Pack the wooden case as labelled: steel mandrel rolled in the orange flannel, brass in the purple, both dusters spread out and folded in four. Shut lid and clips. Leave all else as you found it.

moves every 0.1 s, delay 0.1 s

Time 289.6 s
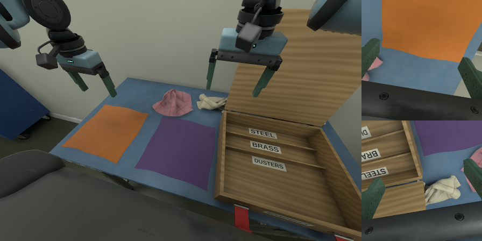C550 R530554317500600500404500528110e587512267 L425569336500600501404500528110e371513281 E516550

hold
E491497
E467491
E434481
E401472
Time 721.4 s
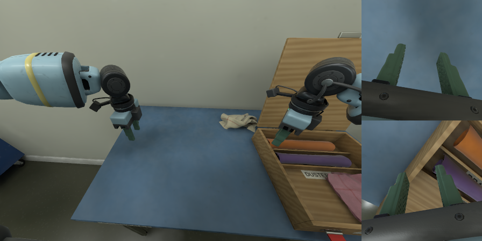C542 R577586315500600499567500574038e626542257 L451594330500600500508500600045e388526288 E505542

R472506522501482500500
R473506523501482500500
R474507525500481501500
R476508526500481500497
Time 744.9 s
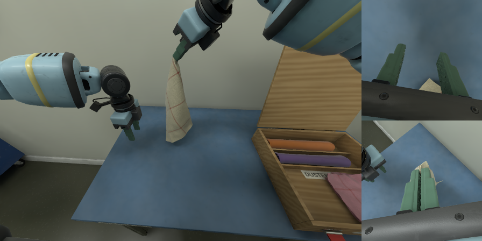C542 R493528345450571550559485580002e582522285 L451594330500600500508500600045e388526288 E505542

hold
hold
hold
hold
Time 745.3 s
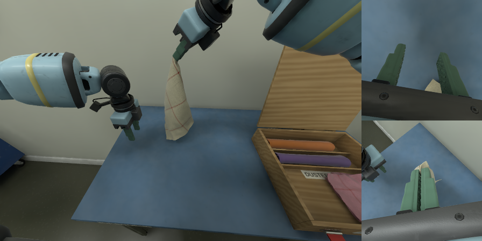C542 R493528345450571550559485580002e582522285 L451594330500600500508500600045e388526288 E505542

hold
hold
hold
hold
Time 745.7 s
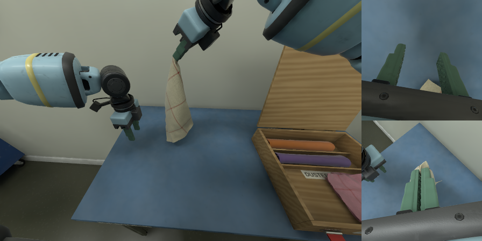C542 R493528345450571550559485580002e582522285 L451594330500600500508500600045e388526288 E505542

hold
hold
hold
hold
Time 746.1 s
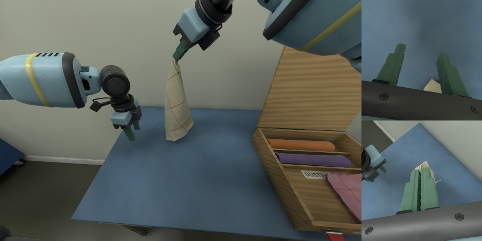C542 R493528345450571550559485580002e582522285 L451594330500600500508500600045e388526288 E505542

hold
hold
hold
hold
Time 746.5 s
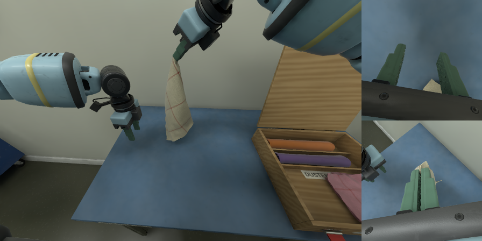C542 R493528345450571550559485580002e582522285 L451594330500600500508500600045e388526288 E505542

hold
hold
R500500500501498499500 L500499501500500498500
R500500500503495497500 L501498502500500496500
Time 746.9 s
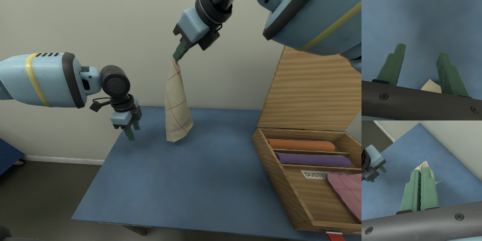C542 R493528345450571550558484580002e582522285 L451594330501600500508500600045e387526288 E505542

R500499500504493496500 L501498504499500493500
R501499500505492495500 L502497505499500491500
R501499500507491493500 L502496506499500490500
R501499499508489492500 L503495506499500489500
